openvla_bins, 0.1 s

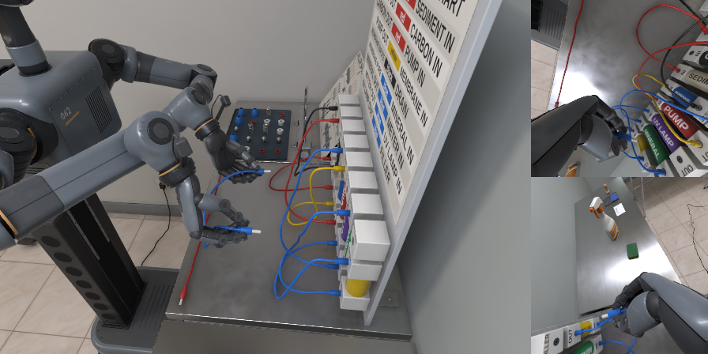R -46 92 598, 87 31 38, -31 95 -5, 3, tips 15 39 123, 25 60 126, 6 56 124, -13 49 120. L -26 -18 800, 83 43 -36, 11 -75 -65, 3, tips 15 -38 123, 25 -59 126, 6 -56 124, -13 -51 121. Base. Camera 791, -3 -74 -67

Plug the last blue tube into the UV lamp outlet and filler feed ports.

146 130 126 126 127 126 0 128 128 128 128 128 128 128 128 128 128 128 128 147 129 126 129 129 128 0 128 128 128 128 128 128 128 128 128 128 128 128 128 128 128
